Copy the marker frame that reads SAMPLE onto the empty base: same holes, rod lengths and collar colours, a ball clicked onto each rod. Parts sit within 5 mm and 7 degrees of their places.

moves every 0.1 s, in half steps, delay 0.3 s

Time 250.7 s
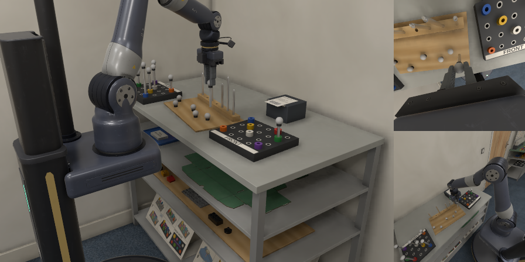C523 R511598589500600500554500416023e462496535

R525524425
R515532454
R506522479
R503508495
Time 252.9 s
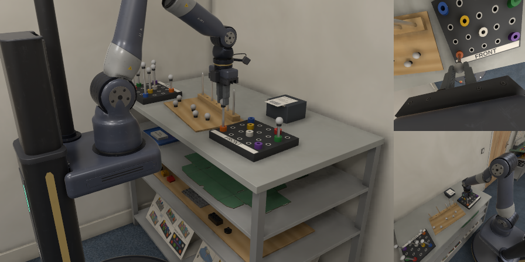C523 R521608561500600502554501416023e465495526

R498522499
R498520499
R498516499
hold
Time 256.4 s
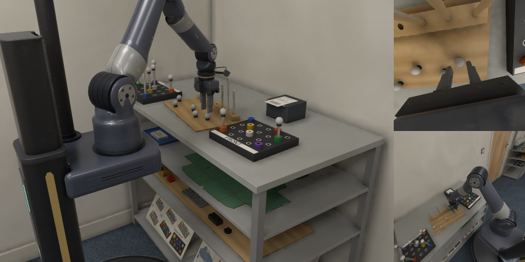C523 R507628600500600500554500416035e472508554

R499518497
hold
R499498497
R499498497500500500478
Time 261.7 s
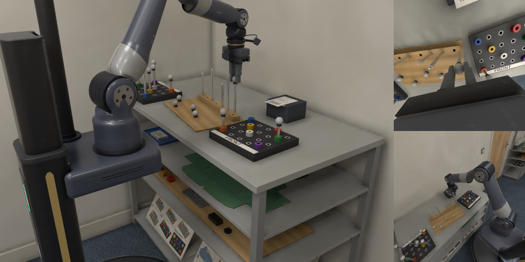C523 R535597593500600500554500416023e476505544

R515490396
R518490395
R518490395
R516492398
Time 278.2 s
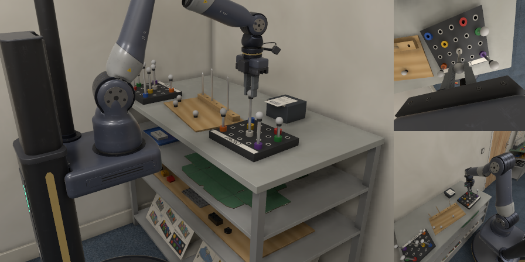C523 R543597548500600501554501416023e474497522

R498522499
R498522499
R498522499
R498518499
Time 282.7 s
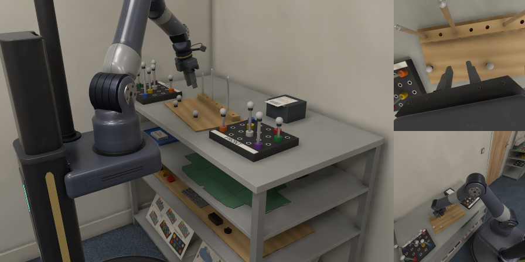C523 R491613638520597513554500416035e457508562

R455540576
R466542552504500497500
R480540530504500497500
R492524512
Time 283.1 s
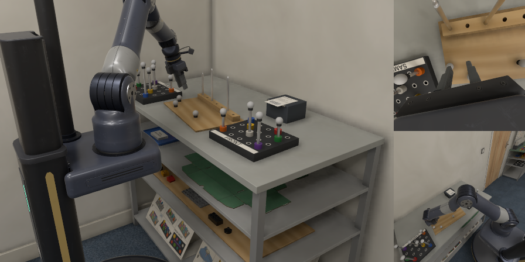C523 R480621657525596515554499416035e452518575

hold
hold
hold
hold
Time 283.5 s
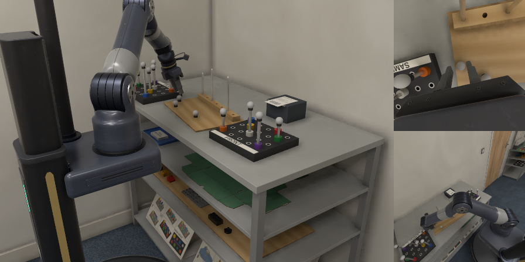C523 R476628663526595516554500416035e449526583

hold
R502496496
hold
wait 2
R499514497
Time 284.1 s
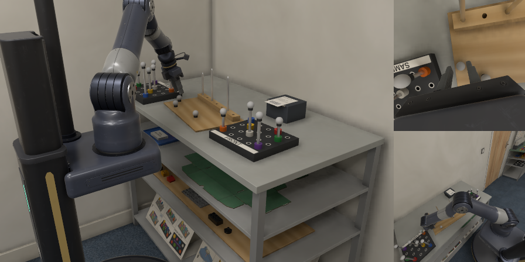C523 R476627663526595517554500416035e450526582

R497530496
R497536496
R499530497
R499520497
hold
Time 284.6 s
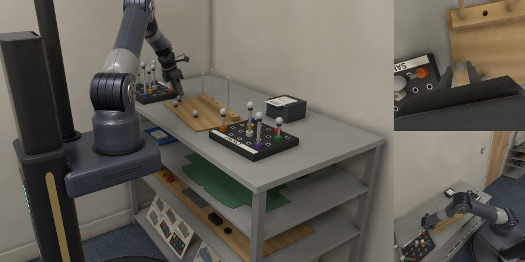C523 R476631663526595516554500416035e450528583

hold
R499496497500500500478
hold
hold
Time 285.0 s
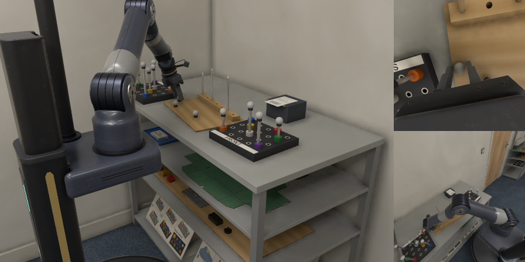C523 R476635663526595517554500416035e450530585

hold
hold
hold
hold
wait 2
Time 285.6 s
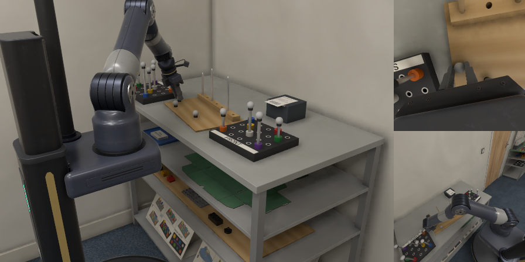C523 R476635663526595516554500416024e450530585

hold
R501478498
R505456498
R517430502
R529418504
R543412508
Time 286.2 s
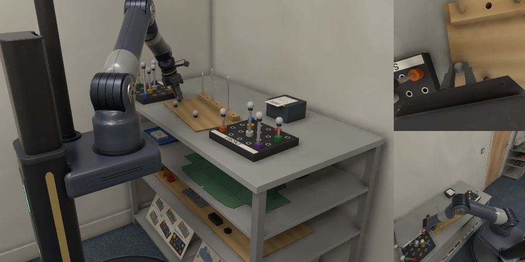C523 R476634663526595516554500416023e450529584

R551418510
R559426512
R564430515
R569432515
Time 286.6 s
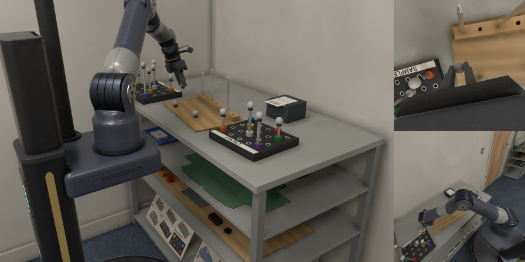C523 R482617664526595517554500416023e452523580

R565438513
R551462510
R535484507
R517498502
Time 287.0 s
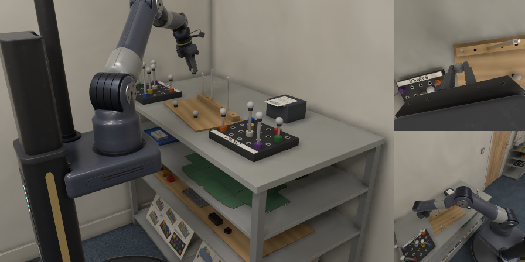C523 R496602667526595516554500416023e458524579

hold
hold
hold
hold
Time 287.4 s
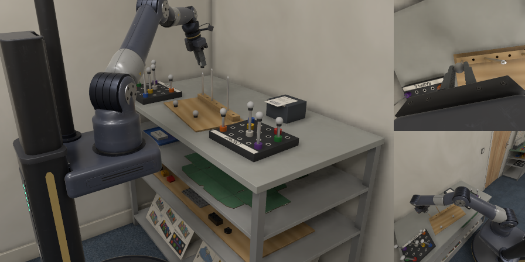C523 R504597669526595516554500416023e462528580

R499512497
R499526497
R499526497
R499518497
R499516497
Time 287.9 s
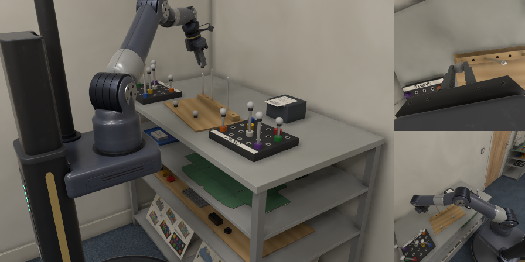C523 R504598669526595517554500416023e462528581

R499518497
R499524497
R501524498
R500526496
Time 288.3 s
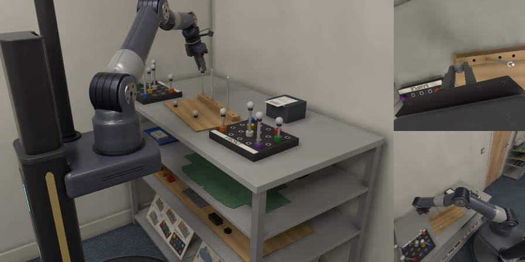C523 R504604669526595516554500416023e462529581

R500520496
R498502495
R498482495
R500458496
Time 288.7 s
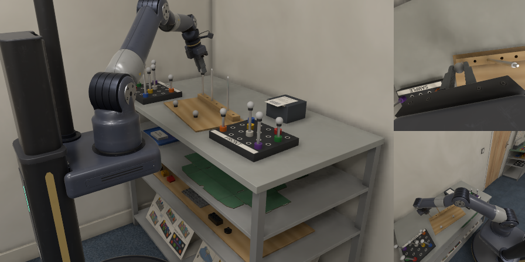C523 R504605670527595518554501416023e462530582

R500444496
R500462496
hold
hold
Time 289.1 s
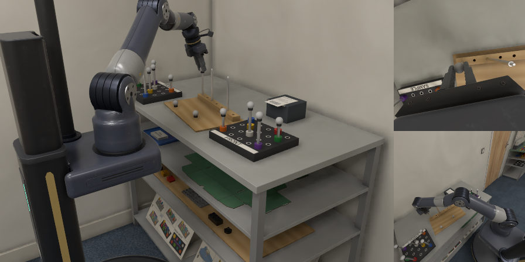C523 R504602670526595517554500416023e462529581

hold
R498482481
R497470458
R497470427
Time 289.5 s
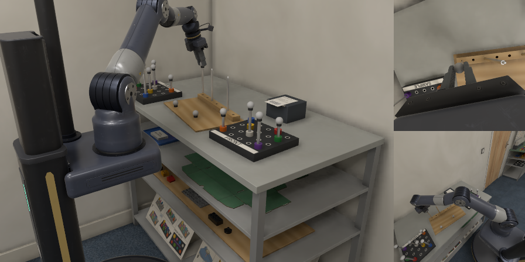C523 R504597669526595516554500416023e462528580

R503482403
R515488391
R529490391
R538492396
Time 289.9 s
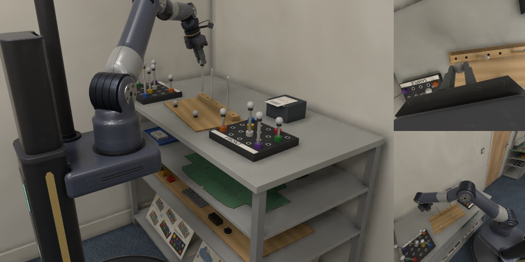C523 R504593658526595517554500416023e460519573

R542492396
R546492398
R548490401
R550492402
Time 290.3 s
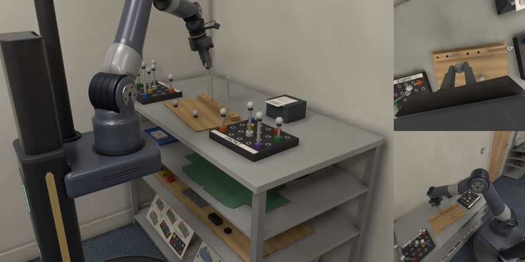C523 R510591636526595517554500416023e460505557

R549492399
R548492401
R551492400
R550492402
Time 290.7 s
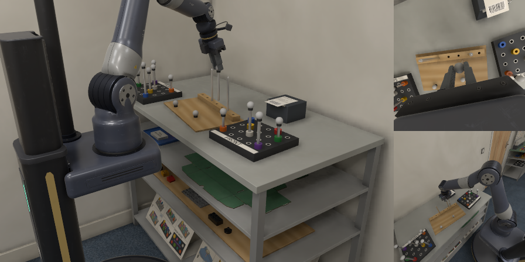C523 R521590615526595517554500416023e461499544

R549492404
R550494402
R551496400
R548504401
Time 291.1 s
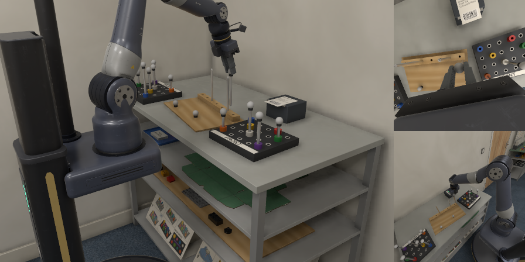C523 R532588593526595517554500416023e461495533

R546514407
R533526431
R521532459
R509522482
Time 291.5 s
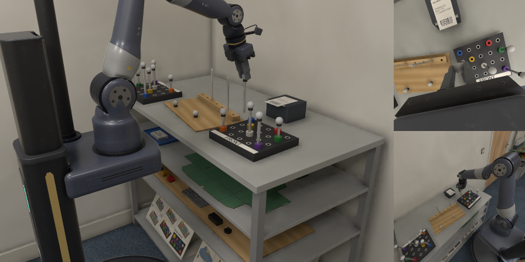C523 R543589572526595517554500416023e463494525

hold
hold
hold
hold
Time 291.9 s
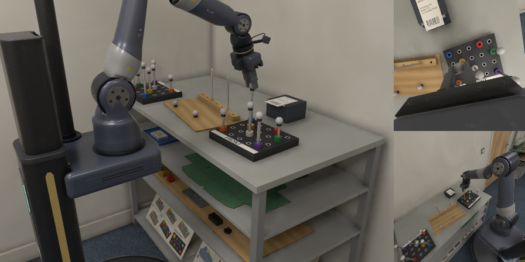C523 R547594564526595517554500416023e466494523

hold
R498500499
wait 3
R498504499502500501500
R497510496
R499514497503500499500
R498514499
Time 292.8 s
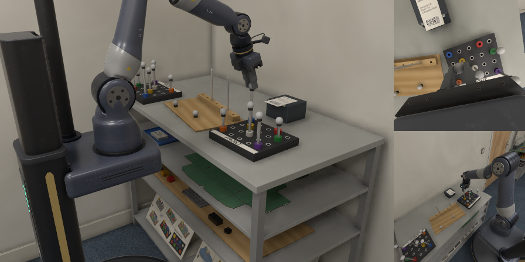C523 R547594565526595517554500416023e466494523

R498518499
R500520500
R500522500
R498520499
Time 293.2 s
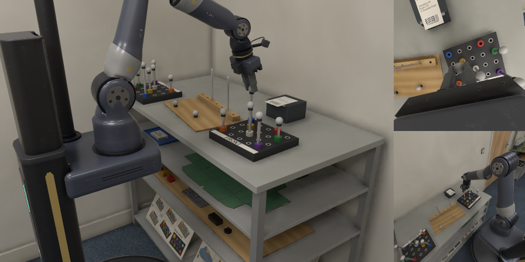C523 R547597564526595518554501416023e467495524

R498522499
R498522499
R501520498
R499516497
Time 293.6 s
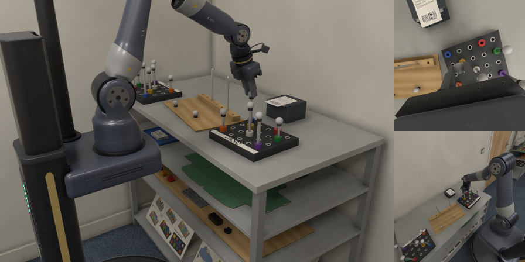C523 R547602565526595518554501416023e470496525

hold
hold
R500500500
hold
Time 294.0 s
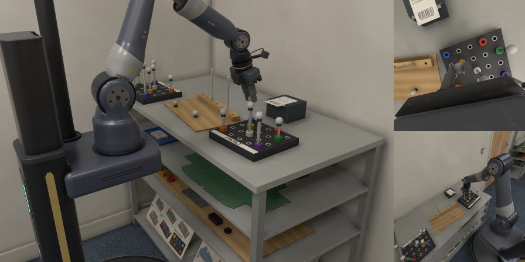C523 R547606564526595518554501416023e472497526

hold
hold
R498500499500500500512
hold
hold
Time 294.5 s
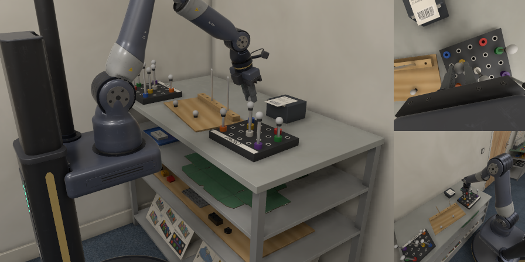C523 R547606565526595518554501416023e472497526

hold
hold
hold
R501478498
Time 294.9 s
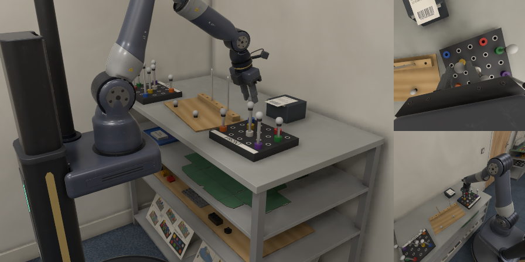C523 R547606565526595518554501416035e472497526

R497456501
R481446515498500504500
R461452532496500507500
R444478548495500509500
R431508557493500510500
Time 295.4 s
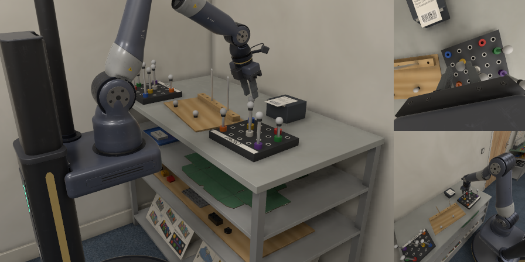C523 R546600565526595518554501416035e470496525

R425526563492500512500
R426534561493500510500
R427540559495500511500
R429542560495500511500
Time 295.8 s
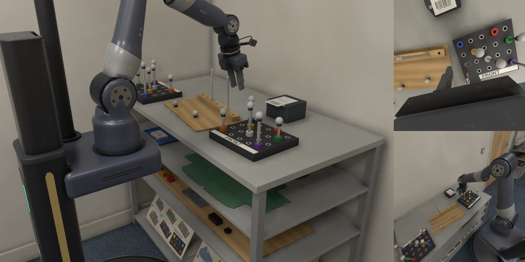C523 R533598576520597513554500416035e464494527

R430542558494500512500
R430544558494500512500
R431544557495500511500
R432546557493498510500
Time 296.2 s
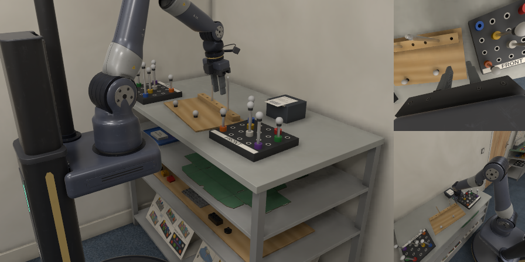C523 R517607590512599508553500415035e464496536

R434554554493500510500
R441558549495500509500
R459554533499500506500
R477542518500500504500
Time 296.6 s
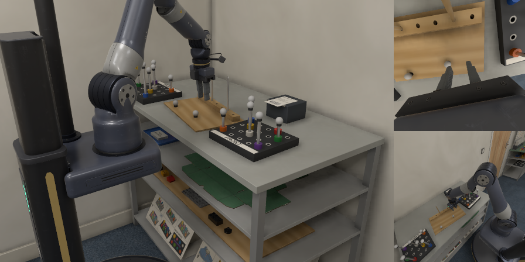C523 R503617602504600502554499416035e464501547

R491524504
hold
hold
hold
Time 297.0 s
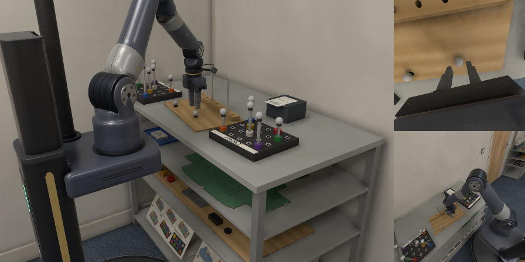C523 R495628609500600499553500416035e465508558

hold
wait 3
R501512498
R504526497
R504532497
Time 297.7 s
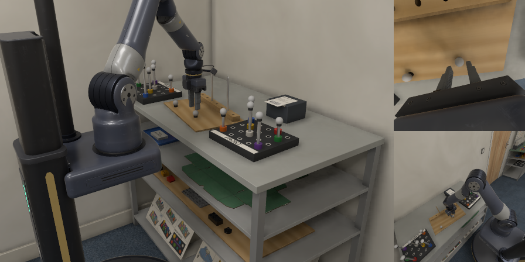C523 R495628609500600500554500416035e466508558

R501530498
R499518497
hold
hold
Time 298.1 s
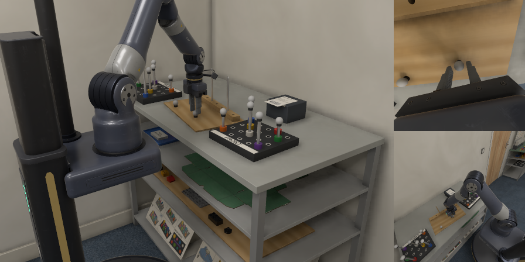C523 R495634609500600500554500416035e467510561

R501498498500500500478
hold
hold
hold
R498498499
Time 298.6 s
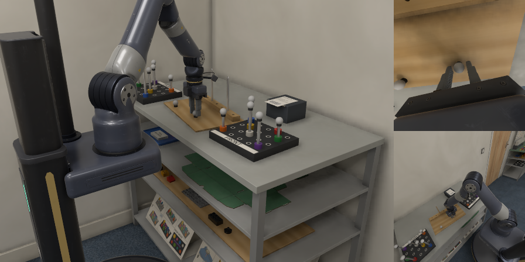C523 R495635609500600500554500416031e468512562

hold
hold
hold
R504472497
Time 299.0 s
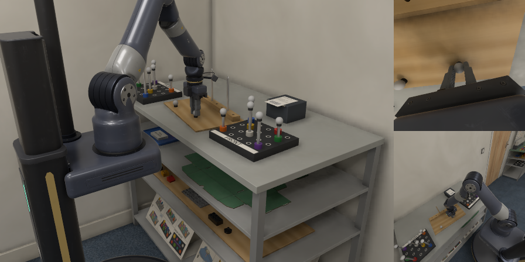C523 R495635609500600500554500416023e468512562

R508442497
R523416498
R539404502
R555402503
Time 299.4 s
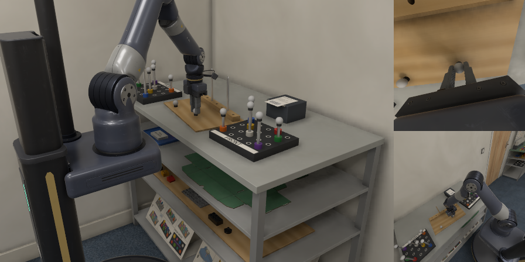C523 R496631609500600500554500416023e468511561

R563406503
R571410503
R572412503
R574414504
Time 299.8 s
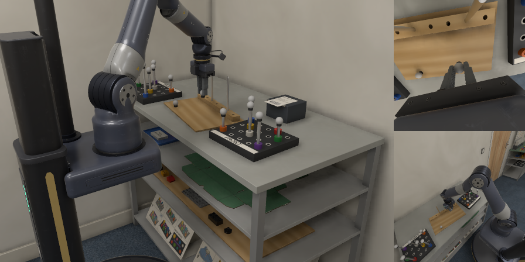C523 R505611610500600500554500416023e466505553

R574422504
R559448503
R542474501
R521492499
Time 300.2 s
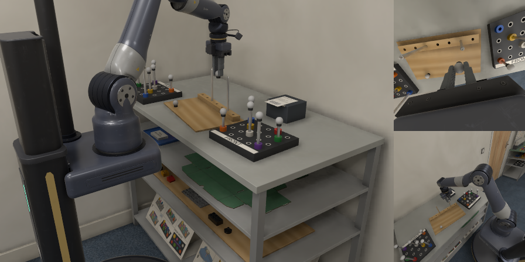C523 R521592611500600500554500416023e470505550

hold
hold
R499500497
hold
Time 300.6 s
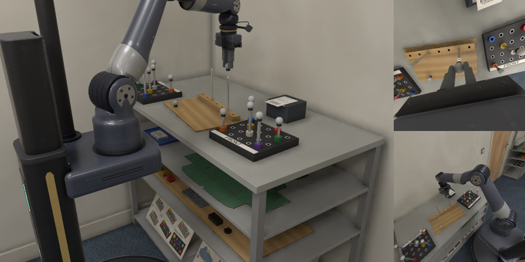C523 R529587612500600500554500416023e474507551

hold
R499500497
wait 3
R498514499
R498528499
R498526499
R499516497
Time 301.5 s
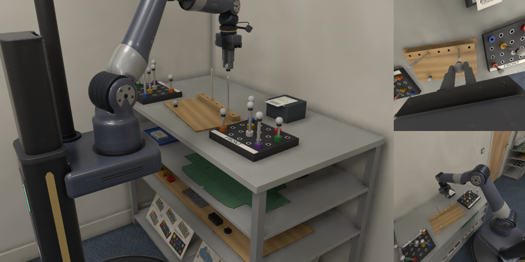C523 R529588612500600500554500416023e474507551

R499516497
R501520498
R499524497
R499526497
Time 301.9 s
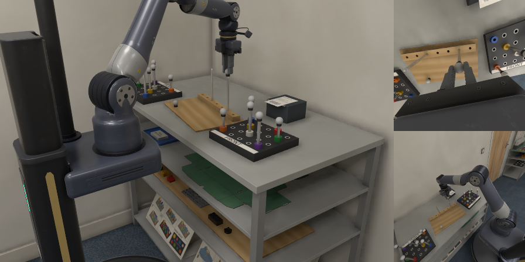C523 R529593612500600500554500416023e475508552

R499528497
R499522497
R499500497
R499478497
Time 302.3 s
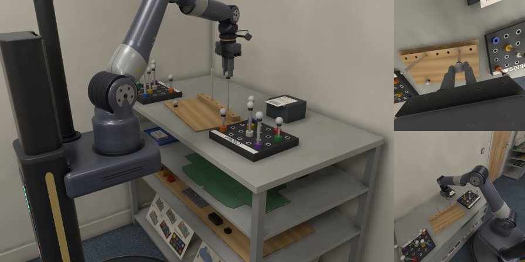C523 R529596612501600501554500416023e476509552

R499456497
R499446497
R499464497
R499486497
